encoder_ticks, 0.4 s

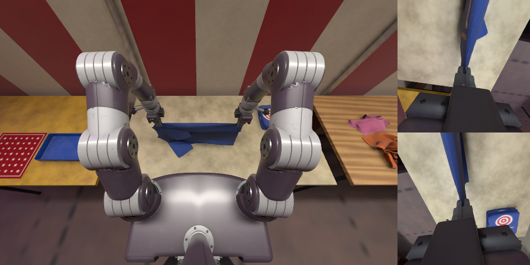R joints 5 29 19 104 0 28 -94, 440 -220 254, 1 0 -100, 100 0 1, 4. L joints 4 30 19 102 0 30 -94, 442 215 254, -1 0 -100, -100 -1 1, 4. Torso joints 857. Base. Head 0 60. Camera 8 0 916, 50 0 -87, 0 -100 0
2101,2381,2262,3226,2048,2366,974,4,2094,2390,2261,3208,2051,2388,980,4,857,0,0,2048,2049,2732

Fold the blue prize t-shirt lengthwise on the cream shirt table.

2101,2422,2263,3191,2047,2360,975,1,2093,2430,2262,3174,2050,2381,983,0,857,0,0,2048,2050,2732
